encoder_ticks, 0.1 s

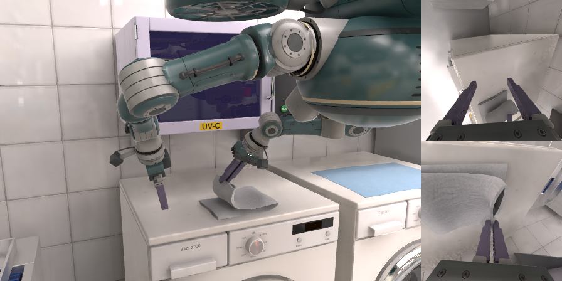R joints 45 -6 -73 69 18 -58 81, 404 135 83, 50 38 -78, 0 90 43, 5. L joints -8 77 -17 100 82 -38 -85, 341 348 90, 45 -24 -86, 88 0 47, 71. Torso joints 669. Camera -519 545 394, 91 -36 -18, -37 -93 -1
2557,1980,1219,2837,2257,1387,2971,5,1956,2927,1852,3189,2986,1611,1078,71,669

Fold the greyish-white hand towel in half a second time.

2541,1925,1210,2714,2234,1468,2968,0,1956,2926,1852,3188,2987,1611,1076,71,669
